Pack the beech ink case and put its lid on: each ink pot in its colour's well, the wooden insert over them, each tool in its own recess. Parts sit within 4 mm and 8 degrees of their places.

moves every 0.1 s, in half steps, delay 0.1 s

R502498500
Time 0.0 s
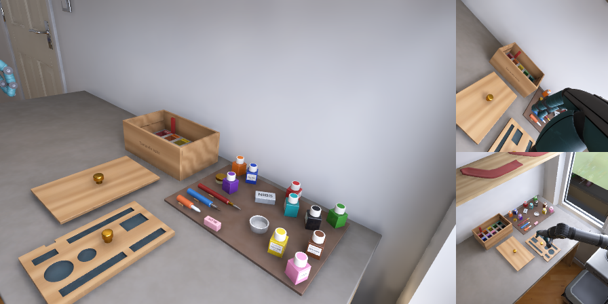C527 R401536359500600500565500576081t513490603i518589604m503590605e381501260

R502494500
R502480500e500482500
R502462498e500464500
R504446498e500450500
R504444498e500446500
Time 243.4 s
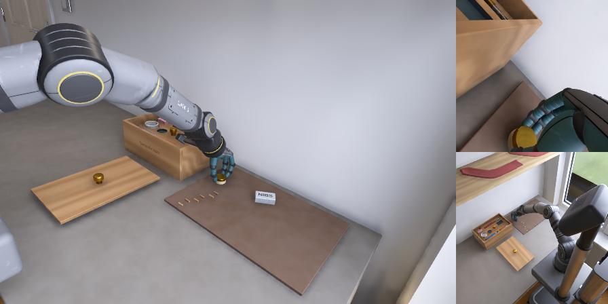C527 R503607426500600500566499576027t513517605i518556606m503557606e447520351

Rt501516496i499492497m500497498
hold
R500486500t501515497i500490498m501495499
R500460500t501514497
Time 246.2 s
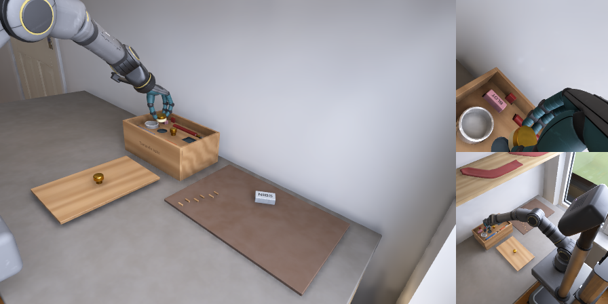C527 R451579467506600506565492575025t513519605i518555605m504557606e418504372

hold
R504516502498500498500
R505534505496500496500e504528515
R503546506
R502548502t502514497i499491498m500494498
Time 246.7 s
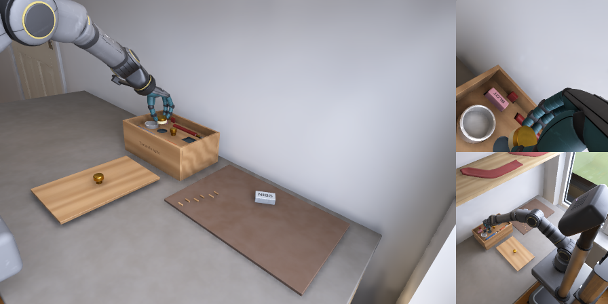C527 R452582468507600505565492576025t513519605i518555605m504557606e418505373

R502538500
R502526498
R500516498
R498506498
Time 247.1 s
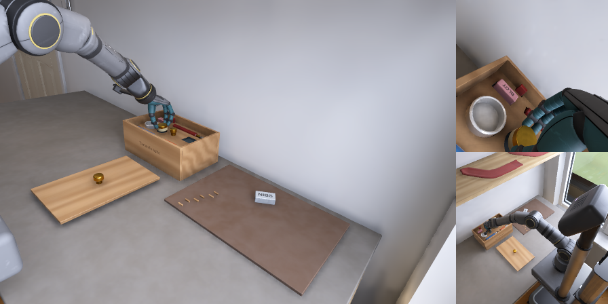C527 R452588468508600505565492576025t514519605i518555606m504557605e418509375

R498502496
R498502496
R498504496
R500506498
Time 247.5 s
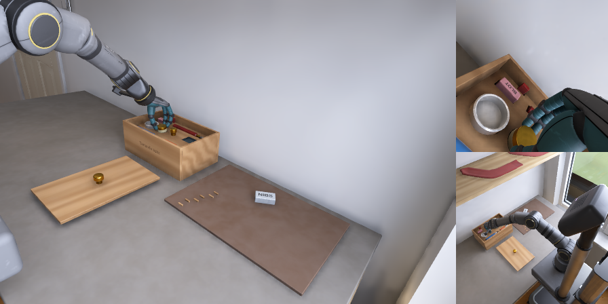C527 R451589468508600505565492576025t514519605i518555606m504557605e418509375

hold
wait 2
R500500498
hold
hold
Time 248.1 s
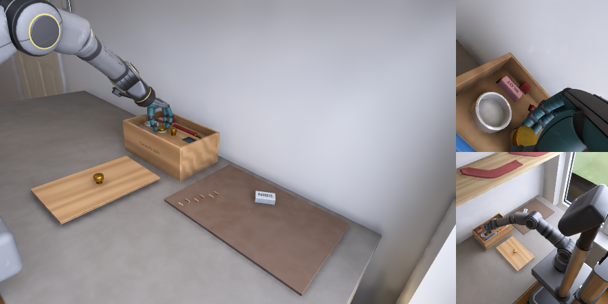C527 R451590467508600505565492576025t514519605i518555606m504557605e418509375

Rt501511497i500493498m500496498
Rt500504499i500498499m500499499
Rt500499500i500501500m500501500
Rt500499500i500501500m500501500
Rt500498500i500502500m500502500
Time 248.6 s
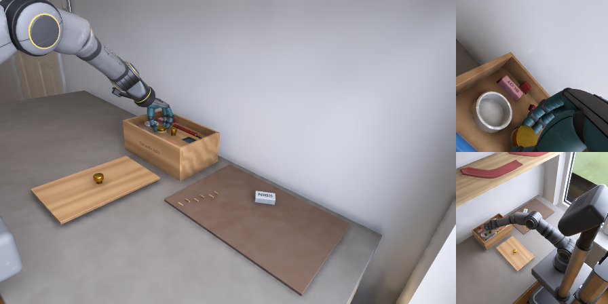C527 R451590467508600505565492576027t513518605i518557606m503558605e418509375

Rt500498500i500502500m500502500
Rt500495500i500507500m500505500
Rt500496500i500507500m500505500
Rt500498500
